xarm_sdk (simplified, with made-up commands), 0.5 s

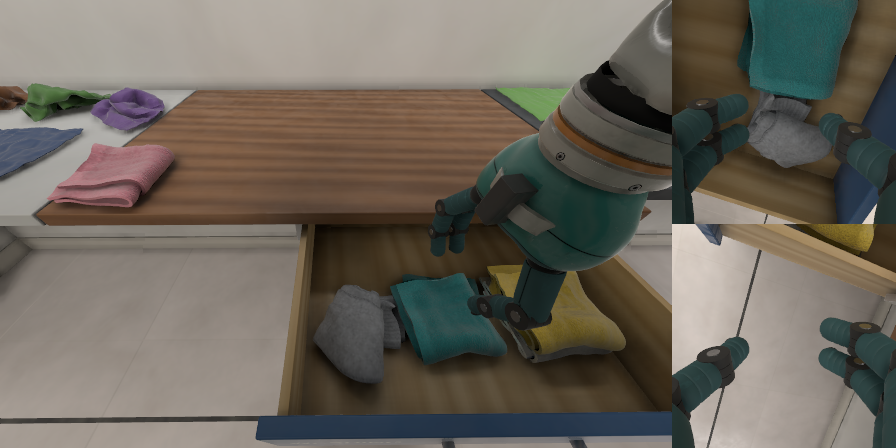R 305 -497 854, 13 24 -96, 91 35 21, 48, tips 0 -33 146, 12 32 147, -12 32 147. L 329 -132 829, 16 3 -99, -97 -19 -17, 48, tips 0 33 145, 12 -32 146, -12 -32 146. Base. Head 0 45. Camera 189 0 1037, 71 0 -71, 0 -100 0
right.set_servo_cartesian([304.7, -497.5, 853.7, 167.6, -9.7, 113.4])
right.set_gripper_position(324)
right.move_thumb(0.0, -33.0, 145.5)
right.move_index(11.5, 32.2, 146.7)
right.move_middle(-11.5, 32.1, 146.9)
left.set_servo_cartesian([328.7, -132.4, 828.9, -170.3, 0.1, -79.1])
left.set_gripper_position(323)
left.move_thumb(0.0, 33.1, 145.3)
left.move_index(11.5, -31.9, 146.3)
left.move_middle(-11.5, -32.0, 146.3)
base.move(0.0, 0.0, 0.0)
head.move(0.1, 45.0)

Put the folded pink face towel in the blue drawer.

right.set_gripper_position(323)
right.move_thumb(0.0, -32.7, 145.5)
right.move_index(11.5, 32.5, 147.0)
right.move_middle(-11.5, 31.8, 146.9)
left.set_servo_cartesian([342.9, -81.4, 868.7, -169.7, 0.1, -68.5])
left.move_thumb(0.0, 32.8, 145.3)
left.move_index(11.5, -31.6, 146.2)
left.move_middle(-11.5, -32.5, 146.5)
base.move(-0.2, 0.0, 0.0)
